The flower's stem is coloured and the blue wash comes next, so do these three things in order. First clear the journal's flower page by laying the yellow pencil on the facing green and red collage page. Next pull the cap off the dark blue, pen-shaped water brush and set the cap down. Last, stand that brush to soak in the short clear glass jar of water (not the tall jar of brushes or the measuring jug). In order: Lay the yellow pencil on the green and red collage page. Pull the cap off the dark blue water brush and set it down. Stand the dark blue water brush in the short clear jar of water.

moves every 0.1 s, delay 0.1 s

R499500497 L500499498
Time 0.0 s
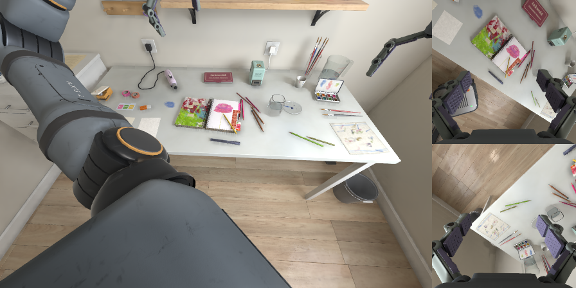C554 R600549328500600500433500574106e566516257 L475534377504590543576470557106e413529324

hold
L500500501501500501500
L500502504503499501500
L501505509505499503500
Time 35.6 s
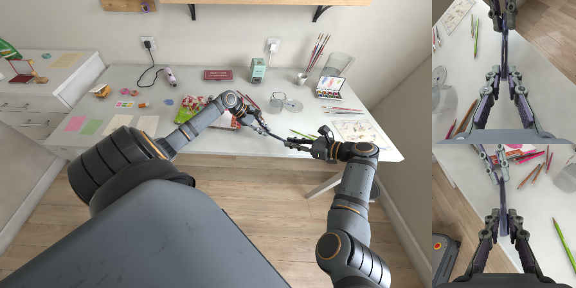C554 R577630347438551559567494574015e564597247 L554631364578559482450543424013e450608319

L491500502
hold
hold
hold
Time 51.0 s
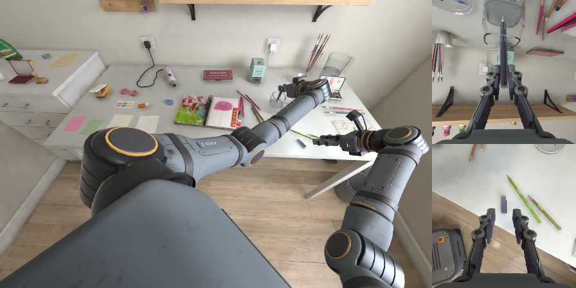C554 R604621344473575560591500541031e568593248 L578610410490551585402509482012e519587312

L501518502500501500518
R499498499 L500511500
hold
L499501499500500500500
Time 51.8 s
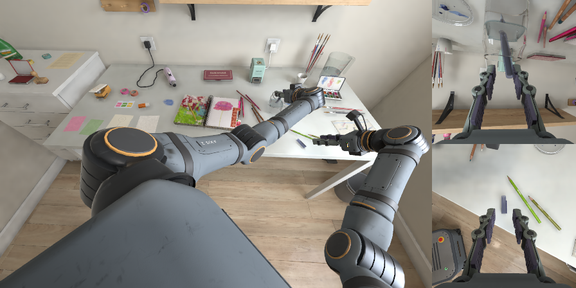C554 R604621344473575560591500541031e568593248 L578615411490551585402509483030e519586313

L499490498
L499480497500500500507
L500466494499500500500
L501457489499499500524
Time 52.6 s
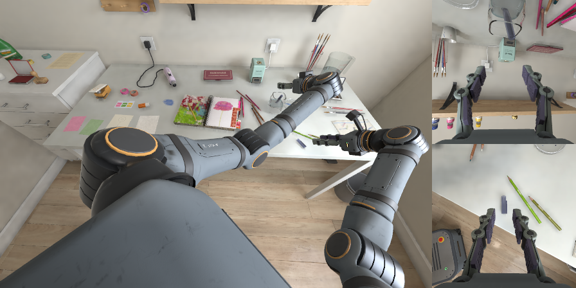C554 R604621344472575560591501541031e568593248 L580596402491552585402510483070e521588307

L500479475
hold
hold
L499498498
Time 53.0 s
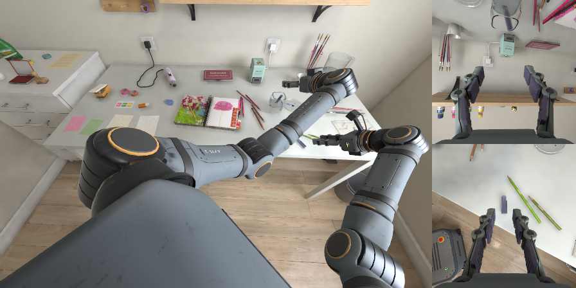C554 R604621344472575560591501541031e568593248 L580591396490551585402509483070e522589304

hold
hold
hold
hold
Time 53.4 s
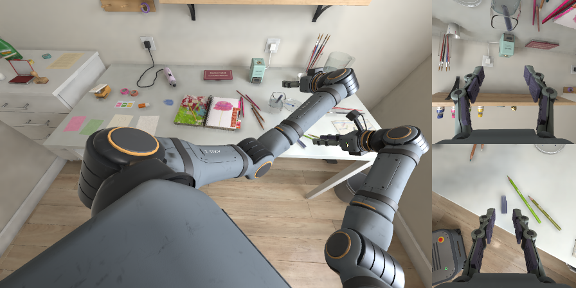C554 R604621344473575560591500541031e568593248 L580591396490551585402509483070e522589304

hold
hold
hold
hold
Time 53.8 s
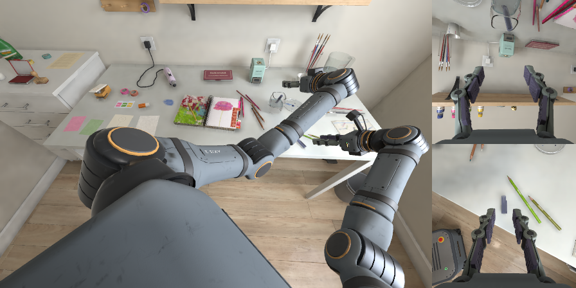C554 R604621344473575560591501541031e568593248 L580591396490551585402509483070e522589303

done
